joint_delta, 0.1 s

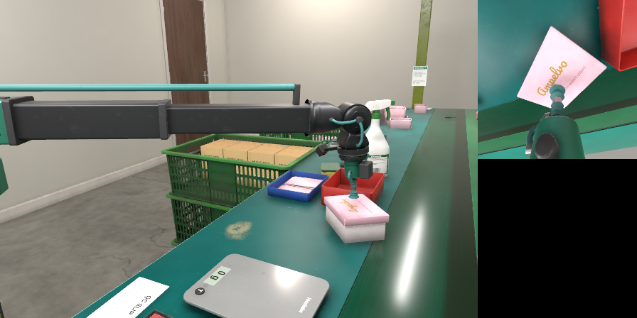R joints -34 88 290 290 -1 -84 41, 937 602 85, 6 3 -100, 12 99 3, 40. Torso joints 574. Camera 1119 -194 407, -52 81 -27, 85 52 -4

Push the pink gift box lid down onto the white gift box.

R500512482482500576501500
